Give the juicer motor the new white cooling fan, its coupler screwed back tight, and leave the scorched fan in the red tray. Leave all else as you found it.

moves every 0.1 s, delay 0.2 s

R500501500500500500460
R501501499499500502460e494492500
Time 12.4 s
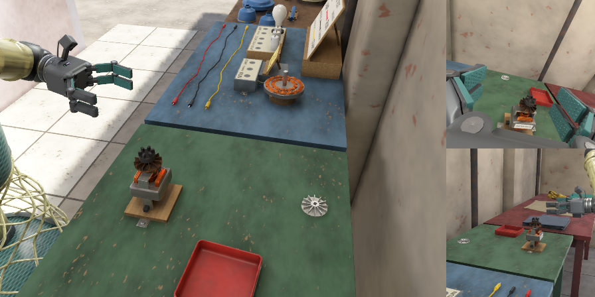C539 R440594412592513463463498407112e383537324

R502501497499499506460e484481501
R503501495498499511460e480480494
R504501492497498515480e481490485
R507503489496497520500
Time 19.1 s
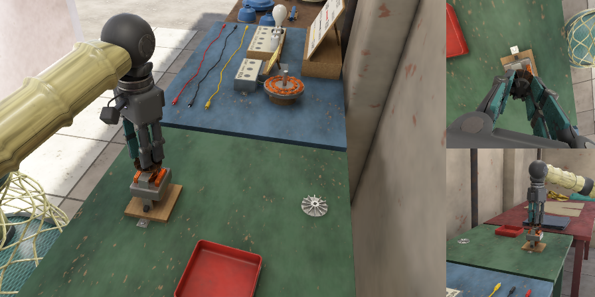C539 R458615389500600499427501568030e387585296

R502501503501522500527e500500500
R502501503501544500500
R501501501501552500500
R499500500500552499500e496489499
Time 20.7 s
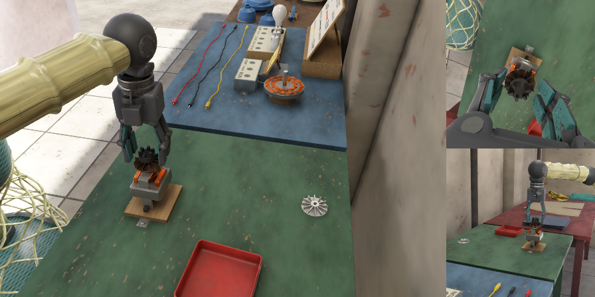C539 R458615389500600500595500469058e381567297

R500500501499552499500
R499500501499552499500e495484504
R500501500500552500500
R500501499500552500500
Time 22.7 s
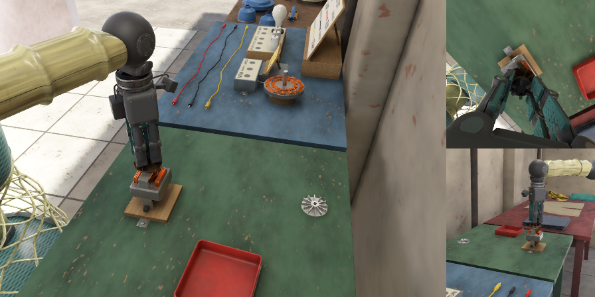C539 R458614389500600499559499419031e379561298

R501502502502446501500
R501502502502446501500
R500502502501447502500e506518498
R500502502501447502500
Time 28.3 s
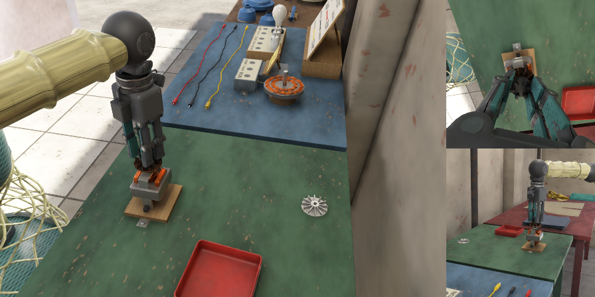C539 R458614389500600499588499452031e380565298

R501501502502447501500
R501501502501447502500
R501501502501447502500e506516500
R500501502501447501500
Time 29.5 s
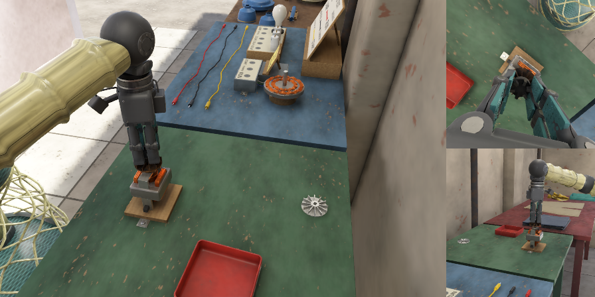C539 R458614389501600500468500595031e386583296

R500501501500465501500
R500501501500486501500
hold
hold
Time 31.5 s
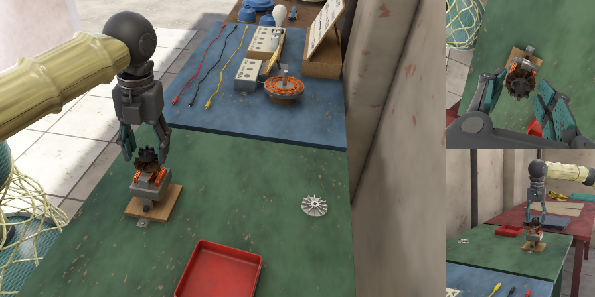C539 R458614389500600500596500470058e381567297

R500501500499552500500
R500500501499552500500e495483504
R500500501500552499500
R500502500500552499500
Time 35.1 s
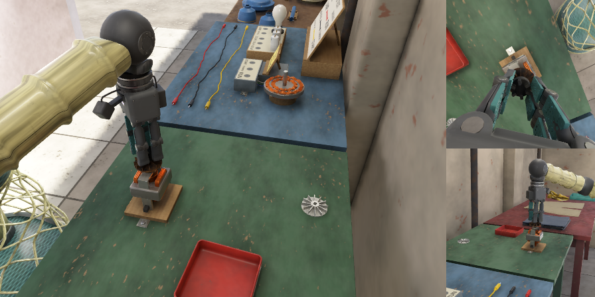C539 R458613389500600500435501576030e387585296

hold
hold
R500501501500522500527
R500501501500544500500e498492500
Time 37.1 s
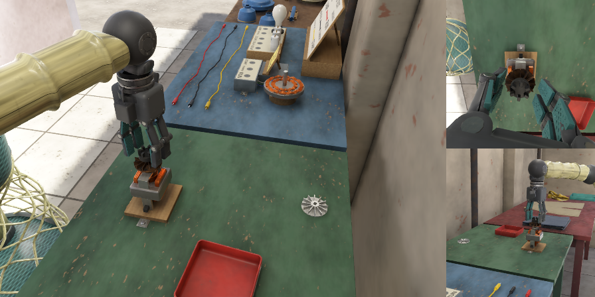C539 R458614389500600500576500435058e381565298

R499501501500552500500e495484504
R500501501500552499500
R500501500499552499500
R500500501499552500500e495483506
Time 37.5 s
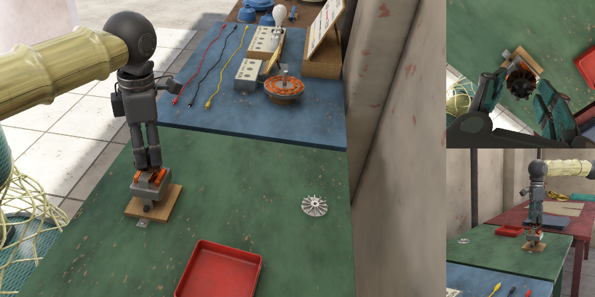C539 R458614389500600500506500400058e378557299

R500500500500552500500
R500501500500552500500
R500500500499545500465
R500500501499508500500e499497501
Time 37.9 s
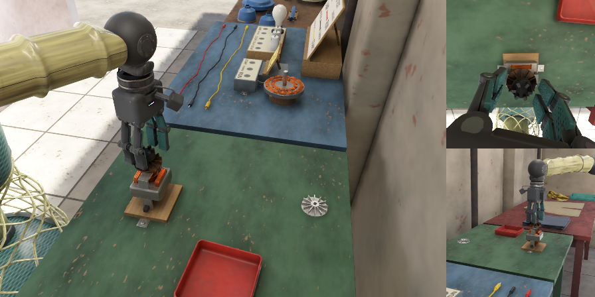C539 R458614389500600500433500426058e375549302

R500501500500468500500
R500502499501451500500
R501502501501448500500
R501502501501447500500e506521492
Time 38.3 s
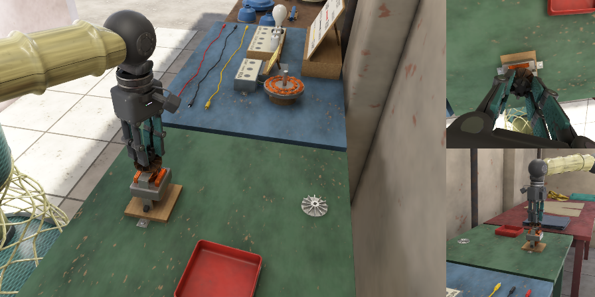C539 R458613389500600499454499411030e376552301

R501502501502446500500
R501502501502447501500
R501502502502447501500
R501502502502447501500e506520495
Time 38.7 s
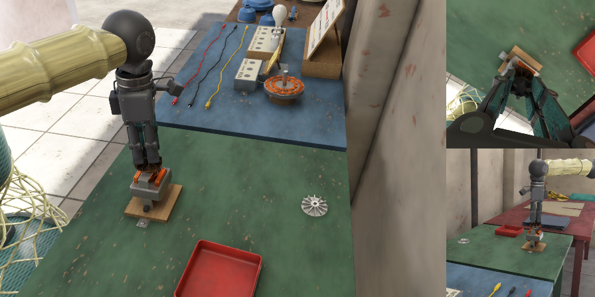C539 R458613389500600499531499405030e379559299

R501502501502447501500
R501502501502447501500
R501502501502447501500
R501502502501447501500e506518498
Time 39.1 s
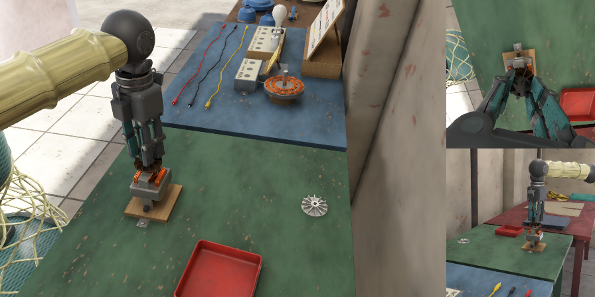C539 R458613389501600499589499455030e381566297

R501502502501447502500
R501502502501447502500
R500502502501447502500
R500502501500447501500e506516500
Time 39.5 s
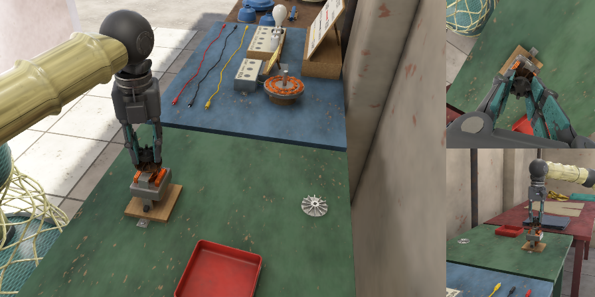C539 R458613389501600500595499533030e383573296

R500502501500447501500
R500502501500447502500
R500502502500447502500
R500502502500447501500e506514502
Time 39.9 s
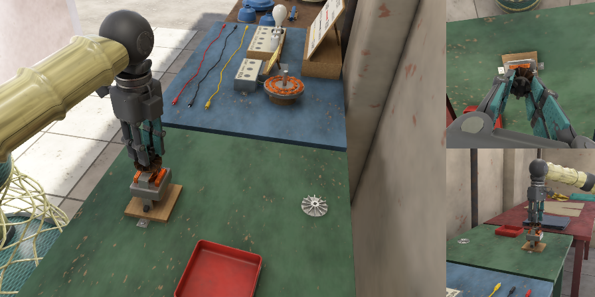C539 R458613389501600500543500590030e385579296

R500502501500448501500
R500502501500449501500
R500502501501448501500
R500502501501450501500
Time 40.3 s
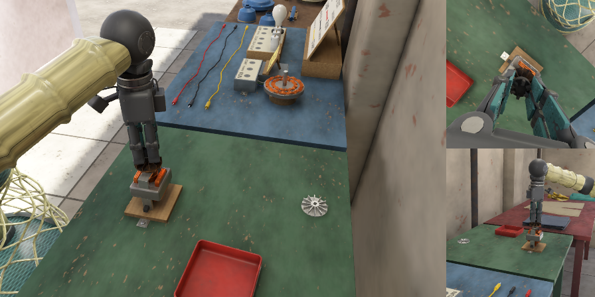C539 R458613389500600500467500594030e386584296

R500502501500468501500e503508501
R500502501500488501500
hold
hold
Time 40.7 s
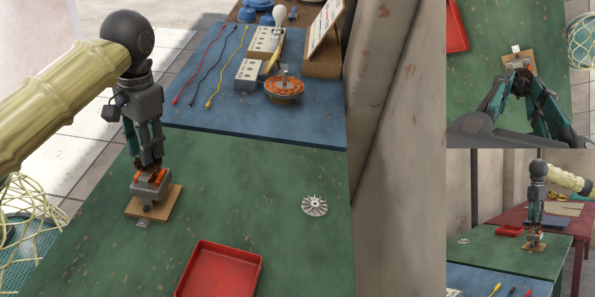C539 R458613389501600500427501568030e387586296

R500502501500520500527
R500502501500541500500
R500502501500549500500e498492500
R500501500500550500500
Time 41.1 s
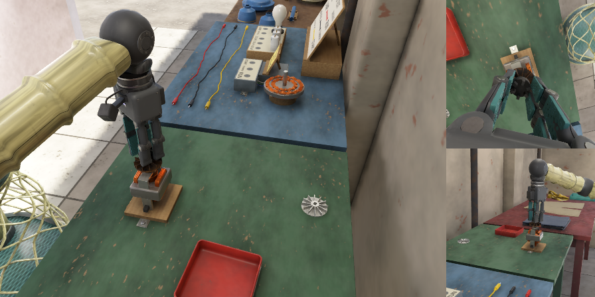C539 R458614389501600500450501587047e387584296

R500501500500551500500
R500500500500551500500
R500500501500552500500e497490500
R500501500500552500500
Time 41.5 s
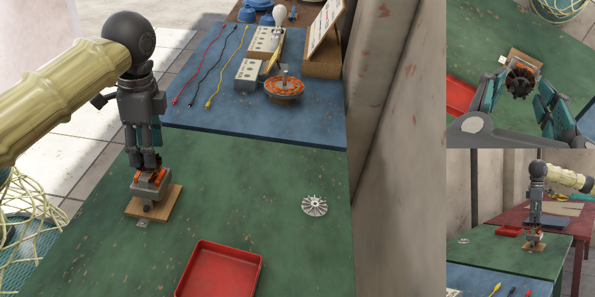C539 R458614389500600500525500597058e385580296

R500501500499552499500
R500500500499552499500e496487501
R500501501500552500500
R500502500500552500500
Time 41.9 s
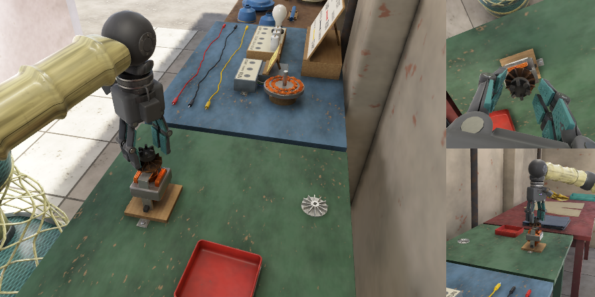C539 R458613389500600500587500550058e384575296

R500501500499552499500e495486501
R499500501499552499500
R500501501500552500500
R500500500500552500500
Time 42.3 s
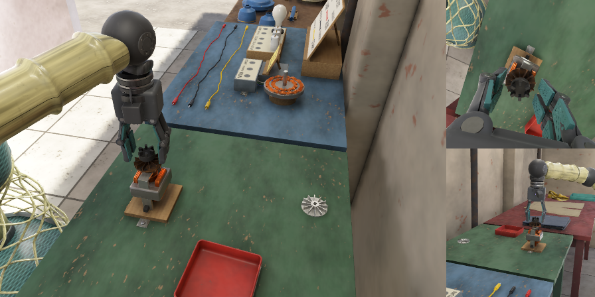C539 R458614389500600500596500473058e382569297

R500501500500552499500e495486502
R500501500499552499500
R500501500500552500500
R500500501500552500500e495484504
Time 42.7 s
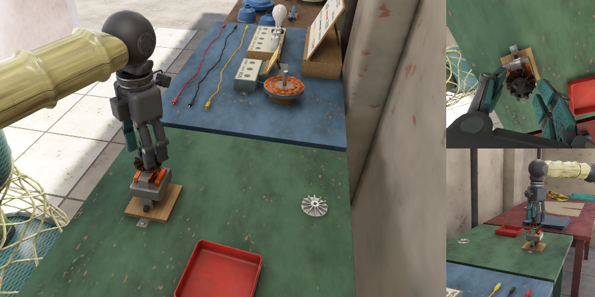C539 R458614389500600500548500412058e380562298

R500501500499552499500
R500501500499552500500
R500500501500552500500e494482506
R500501501500551499500
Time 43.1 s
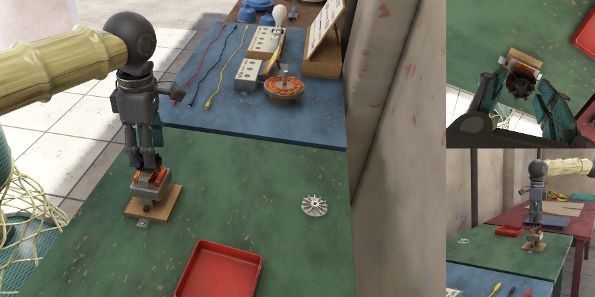C539 R458614389500600500471500404058e377554301

R500501500499545499465
R500500500500512500500
R500500501500473500500e504512495
R500502500500453500500
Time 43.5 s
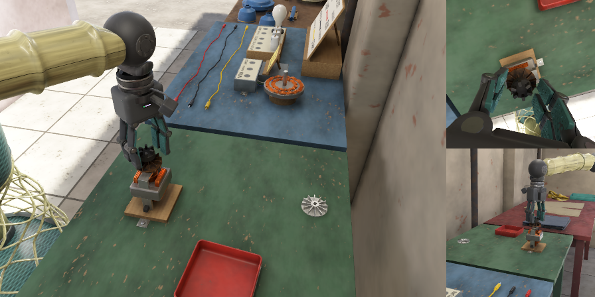C539 R458613389500600500427500432035e375548303

R501502501501448501500
R501502501501447501500
R501502501501447500500e507521494
R501502501501447500500
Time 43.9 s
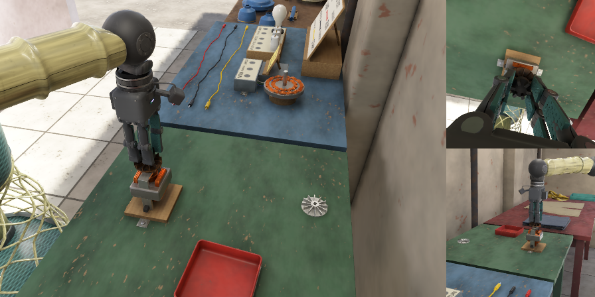C539 R458613389499600500491500400030e378556300

R501502501501447500500
R501502501502447500500
R501502502502447501500e506519496
R501502502501447501500
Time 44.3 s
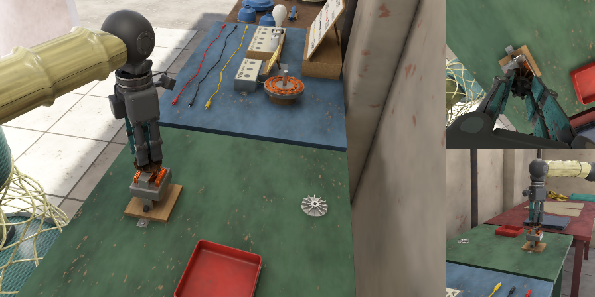C539 R458613389500600499565499424030e380563298

R501502502501447501500
R501502502502447501490
R500502502502446501500e506519498
R500502502501446501500
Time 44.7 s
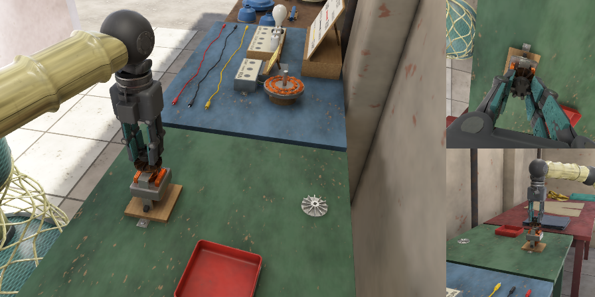C539 R458613389501600499600499493030e382570297

R500502502501447501500
R500502502501447502500
R500502502500447502500e506514501
R500502502500447501500
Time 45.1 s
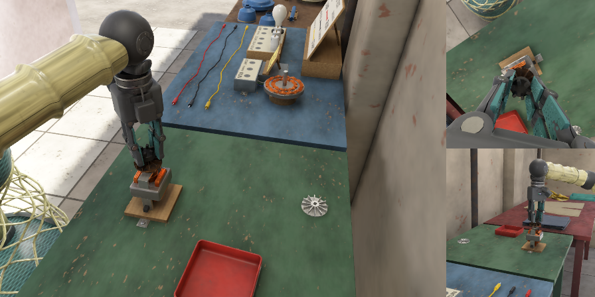C539 R458613389501600500574499567030e384576296

R500502502500447501500
R499502501500447501500e505512502
R499502501500448501500
R499502501500449501500
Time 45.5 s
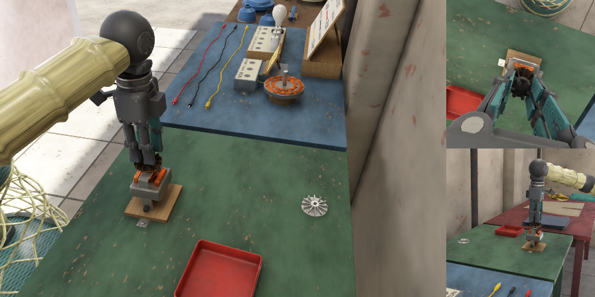C539 R458613389501600500504500600030e385582296

R499502501500449501500e505511502
R499502501500451501500
R499502501500467501500
R499502501500487501500
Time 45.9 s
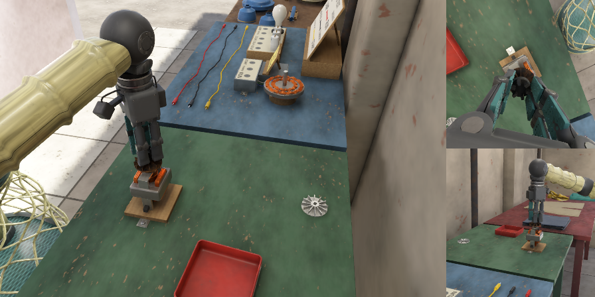C539 R458613389501600500435500576030e387586296

hold
hold
R499502501500519500528
R499502501500539500500e498493500
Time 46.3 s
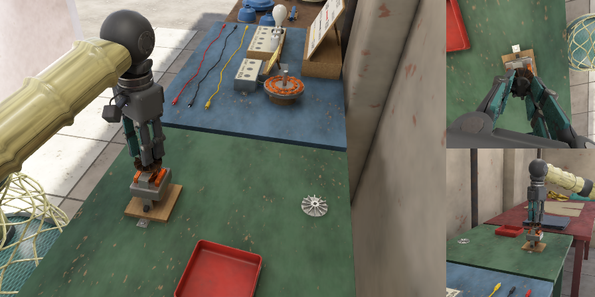C539 R458613389500600500427501568030e387586296

R500501500500547500500
R501501500500549500500e498492500
R500500500500551500500
R500501500500552500500
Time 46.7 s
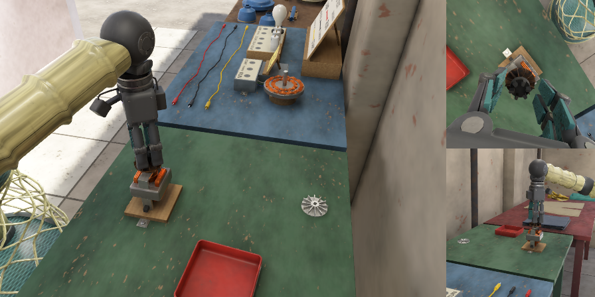C539 R458614389500600500484500599058e386583296

R500500500500552500500
R500501500499552500500e497489501
R500501501499552500500
R500501501500552499500
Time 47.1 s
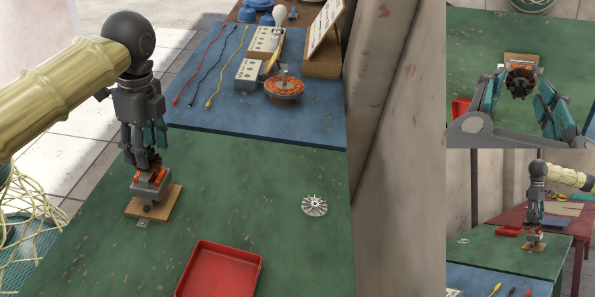C539 R458613389500600500559500581058e385578296

R500500500500552499500e496488500
R499500500500552500500
R500502500500552500500
R500501500499552500500
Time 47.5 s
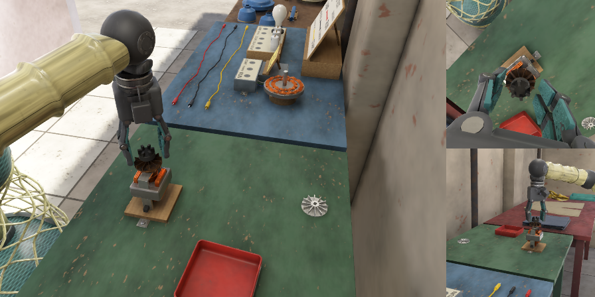C539 R458614389500600500599500514058e383573296

R500500501499552500500e496485503
R501500501499552499500
R500501500500552499500e495486502
R499500500500552499500
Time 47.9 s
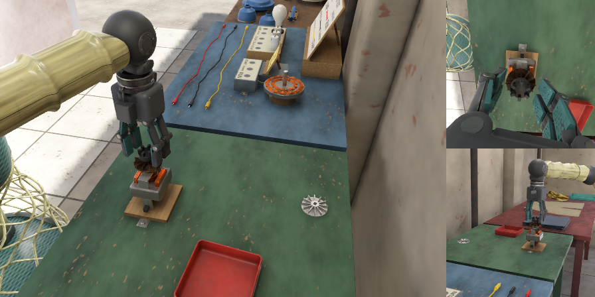C539 R458614389500600500579500439058e381566298

R500501500500552500500
R500501501499552500500e495484504
R500501501499552500500
R500501500499552500500
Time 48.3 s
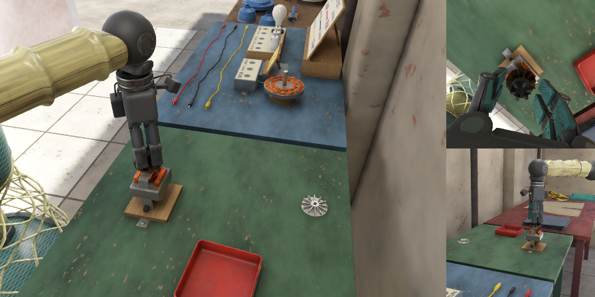C539 R458614389500600500512500401058e379559299

R500500500500552499500
R500500501500550499500e494483505
R500500501499544500464
R500501500500511500500
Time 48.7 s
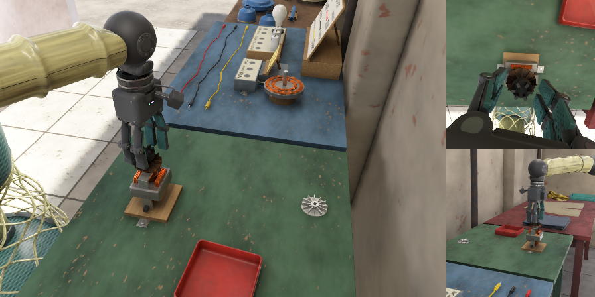C539 R458613389500600500438500421058e376551301

R500501501500474500500
R500502500501454500500e506518494
R501502501501448500500
R501502501501447500500
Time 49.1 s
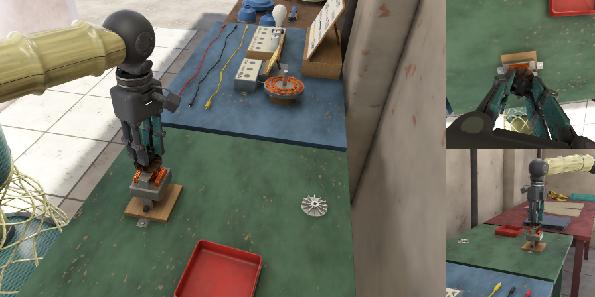C539 R458613389500600500455500411030e377553301

R501502501501447500500e507520495
R501502501501447500500
R501502502501447501500
R501502502501447501500e507520496
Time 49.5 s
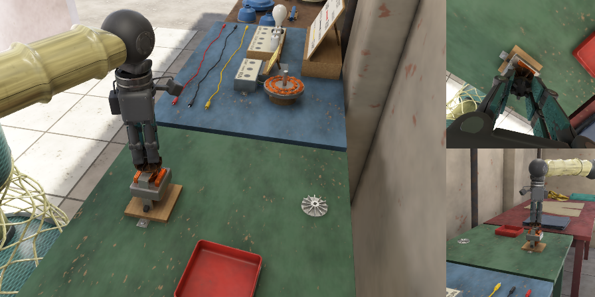C539 R458613389500600499532499405030e379560299

R501501502502446501500
R501501502502446501500
R501501502501447501500
R501501502501447501500
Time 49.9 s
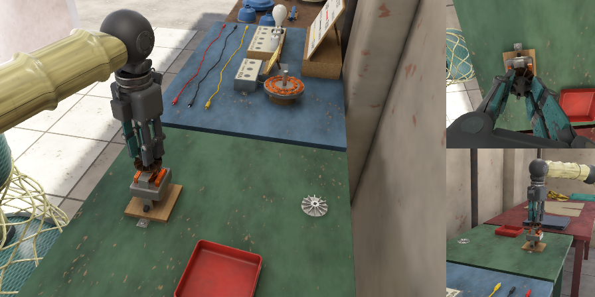C539 R458613389501600499590499457030e381568297

R501501502501447502500e506517499
R501501502501447502500
R500500502501447502500
R500500502501447502500e506514501
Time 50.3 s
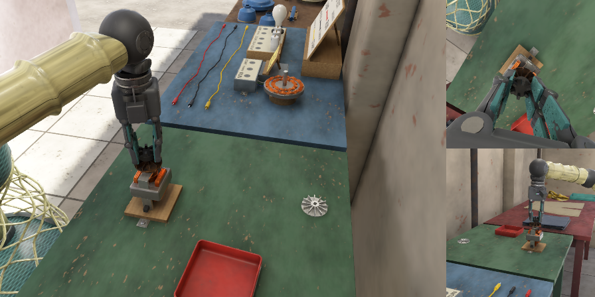C539 R458613389501600500594499534030e383574296

R500499502501447502500
R500498502500447501500
R500498502500447501500e505510502
R500497502500446501500
